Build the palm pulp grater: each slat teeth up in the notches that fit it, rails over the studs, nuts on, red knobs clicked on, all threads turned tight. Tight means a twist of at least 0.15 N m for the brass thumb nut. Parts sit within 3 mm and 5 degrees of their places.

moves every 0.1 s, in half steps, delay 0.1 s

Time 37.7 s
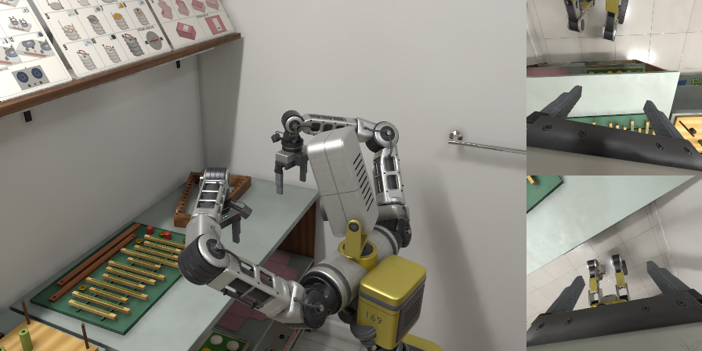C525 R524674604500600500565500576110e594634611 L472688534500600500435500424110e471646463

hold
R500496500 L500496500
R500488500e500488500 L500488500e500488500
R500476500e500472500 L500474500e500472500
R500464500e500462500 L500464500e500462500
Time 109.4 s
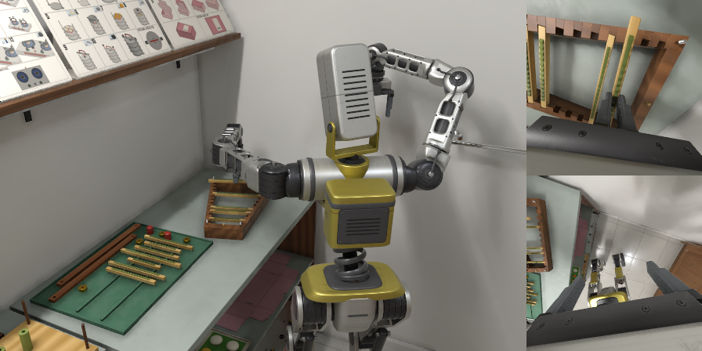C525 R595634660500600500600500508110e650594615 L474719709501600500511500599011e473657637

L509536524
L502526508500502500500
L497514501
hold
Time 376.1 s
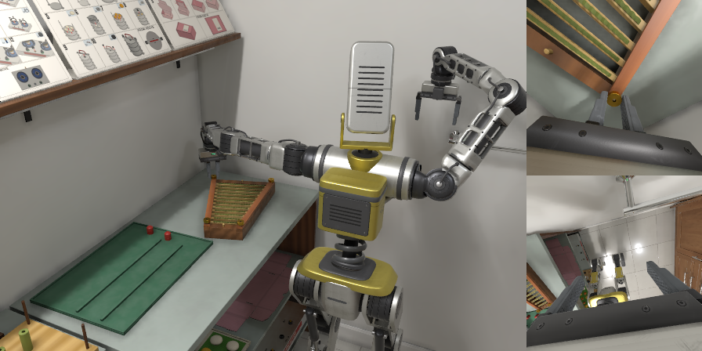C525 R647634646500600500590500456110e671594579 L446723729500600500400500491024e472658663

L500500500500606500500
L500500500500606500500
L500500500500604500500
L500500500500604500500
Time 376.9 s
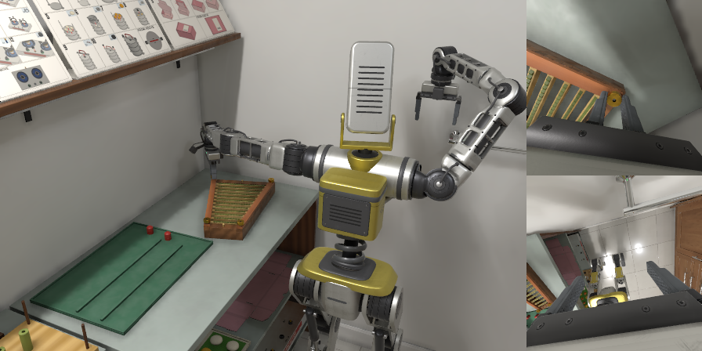C525 R647634646500600500590500456110e671594579 L446723729500600500494500600024e473658663

L500500500500604500500
L500500500500606500500
L500500500500598500510
L500500500500562500500
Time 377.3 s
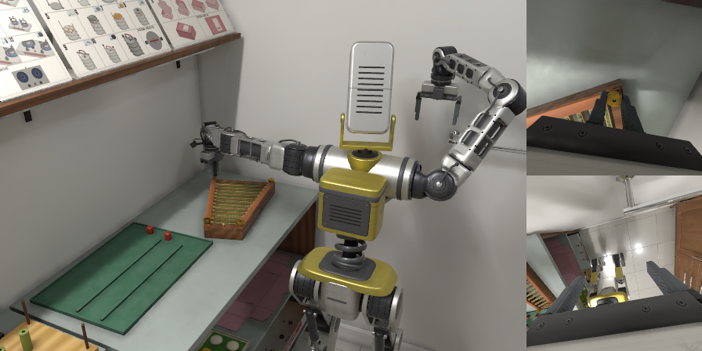C525 R647634646500600500590500456110e671594579 L446723729500600500567500575024e473658663

hold
hold
L500500500500492500500
L500500500500456500500
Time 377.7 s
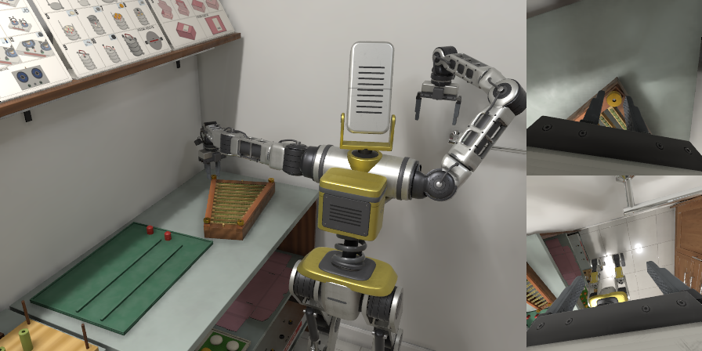C525 R647634646500600500590500456110e671594579 L446723729500600500579500561034e473658663

L500500500500416500500
L500500500500398500500
L500500500500394500500
L500500500500394500500e499494502
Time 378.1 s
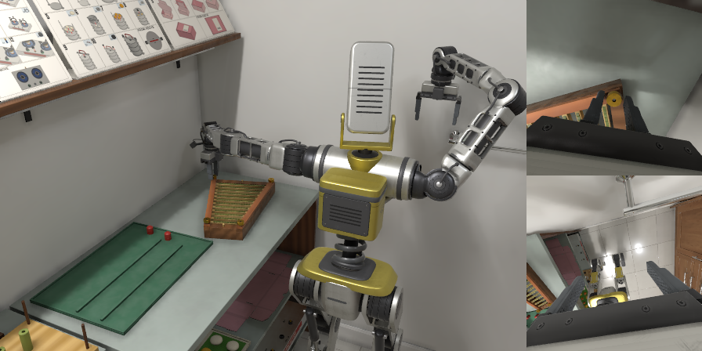C525 R647634646500600500590500456110e671594579 L446723729500600500538500593034e473658663

L500500500500396500500
L500498500500396500500
L500500500500394500500
L500500500500394500500
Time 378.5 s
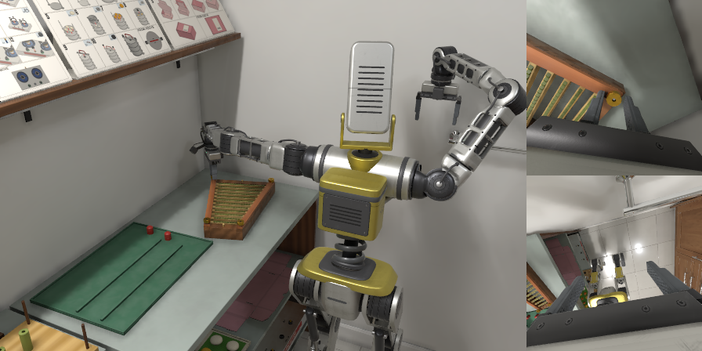C525 R647634646500600500590500456110e671594579 L446723729500600500460500592034e473658663

L500500500500396500500
L500500500500396500500
L500500500500394500500
L500500500500394500500
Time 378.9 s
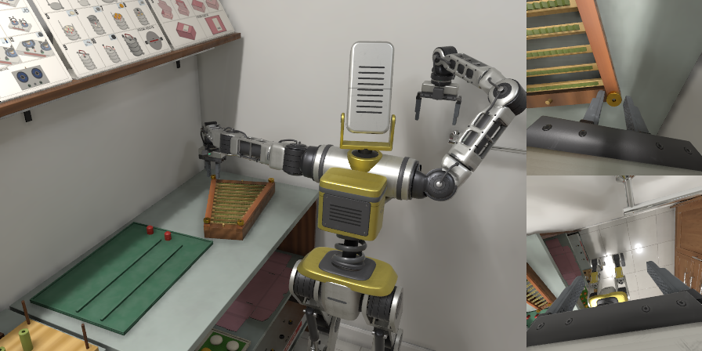C525 R647634646500600500590500456110e671594579 L446723729500600500403500526034e472658663

L500500500500394500500e501494503
L502500501501396498500
L502500501501396498500
L499500497500394500500
